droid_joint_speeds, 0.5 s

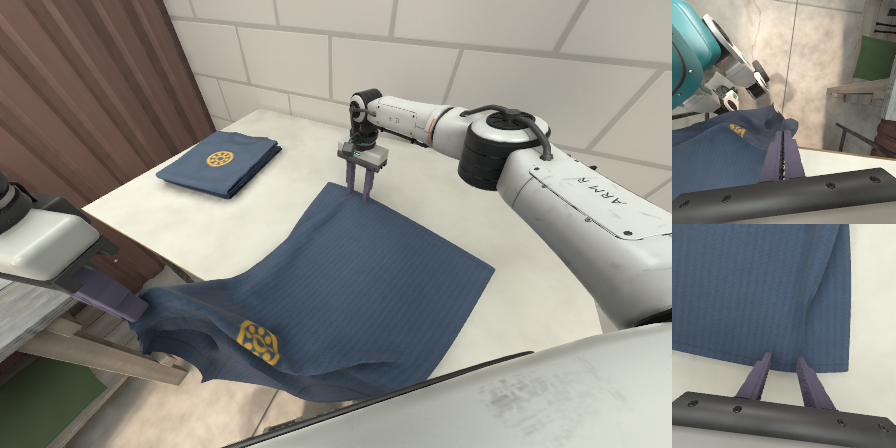R joints 87 14 -100 34 -83 82 -109, 642 -216 17, 0 0 -100, 78 62 0, 46. L joints 105 58 -83 130 110 -100 49, 320 216 186, -1 0 -100, 42 91 0, 3. Torso joints 312. Base. Head -14 49. Camera 146 -19 478, 64 -16 -75, -25 -97 0

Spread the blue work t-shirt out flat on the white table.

[-0.02, -0.01, 0.00, -0.03, 0.00, -0.01, -0.01, 0.64, 0.00, 0.00, 0.00, 0.00, 0.00, 0.00, 0.00, 0.99, 0.000, 0.000, 0.000, 0.000, 0.00, 0.00]
